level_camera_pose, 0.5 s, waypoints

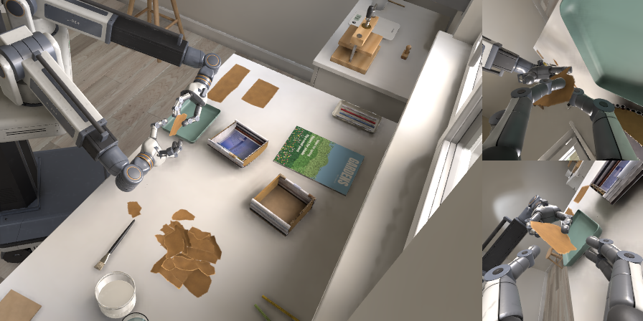R -108 1060 1018, 39 12 91, 48 82 -32, 70, tips 0 -44 146, 12 44 147, -12 43 147. L -71 1059 1079, -33 36 -88, 68 73 4, 16, tips 0 7 144, 12 -4 142, -12 -49 147. Camera 1881, 9 75 65, 99 -12 0
R473765504539512591548582468070t500500500i500500500m500500500 L482765520467536412568573504016t500500500i500500500m500500500

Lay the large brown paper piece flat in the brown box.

R473765505539512591548582468070 L482765520467536412568573504001t500497498i500506497
